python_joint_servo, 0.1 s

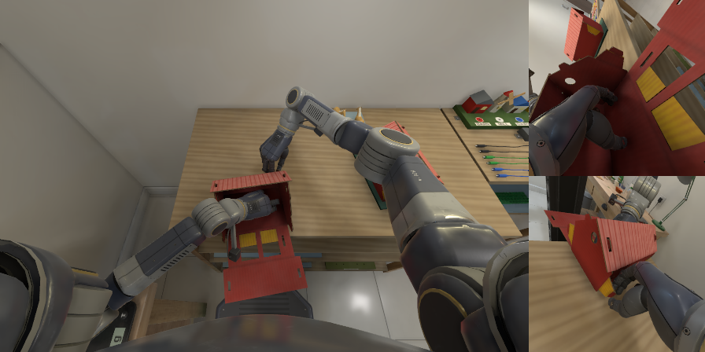R joints 2 69 -81 25 110 -96 -109, 499 -40 907, -15 -3 -99, -67 74 8, 13, tips 15 33 124, 24 61 125, 6 60 125, -10 39 65, -21 39 59. L joints 82 26 -127 110 19 -48 -33, 372 21 866, 41 6 -91, -25 97 -5, 75, tips 7 -7 124, 21 -99 125, 6 -96 125, -10 -40 64, -21 -39 59. Torso joints 662. Base. Head 0 58. Camera 98 0 1509, 53 0 -85, 0 -100 0
right.servo_j([0.039, 1.206, -1.415, 0.439, 1.913, -1.679, -1.911])
right.gripper.move(0.013)
right.move_thumb(0.015, 0.033, 0.124)
right.move_index(0.024, 0.061, 0.125)
right.move_middle(0.006, 0.060, 0.125)
right.move_ring(-0.010, 0.039, 0.065)
right.move_little(-0.021, 0.039, 0.059)
left.servo_j([1.430, 0.451, -2.222, 1.921, 0.325, -0.835, -0.576])
left.gripper.move(0.075)
left.move_thumb(0.007, -0.007, 0.124)
left.move_index(0.021, -0.099, 0.125)
left.move_middle(0.006, -0.096, 0.125)
left.move_ring(-0.010, -0.040, 0.064)
left.move_little(-0.021, -0.039, 0.059)
torso.move(0.662)
base.move(0.000, 0.000, 0.000)
head.move(0.001, 1.012)

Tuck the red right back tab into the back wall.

right.servo_j([0.106, 1.201, -1.447, 0.536, 1.952, -1.581, -1.750])
right.move_thumb(0.015, 0.034, 0.124)
right.move_index(0.023, 0.061, 0.125)
right.move_middle(0.006, 0.061, 0.125)
right.move_ring(-0.010, 0.040, 0.066)
right.move_little(-0.021, 0.039, 0.060)
left.servo_j([1.422, 0.441, -2.210, 1.875, 0.315, -0.847, -0.584])
left.gripper.move(0.082)
left.move_thumb(0.015, 0.001, 0.125)
left.move_index(0.024, -0.095, 0.126)
torso.move(0.661)
head.move(0.002, 1.011)
